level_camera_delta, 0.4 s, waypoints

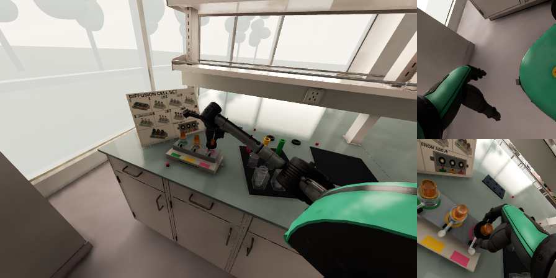R 34 379 551, -1 100 0, 33 0 95, 45, tips 15 16 124, 24 76 126, 6 76 125, -10 42 56, -22 41 52. L -311 924 -182, -7 98 -20, 47 -14 -87, 96, tips 15 12 123, 21 -106 124, 4 -106 125, -13 -107 122, -28 -104 102. Base. Head -32 28. Camera 1343, 3 54 84, 100 -5 0

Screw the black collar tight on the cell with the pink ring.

R500500501500528499485t502521496i499490498m500489497r500501499l500501500 L500500500 B500500500
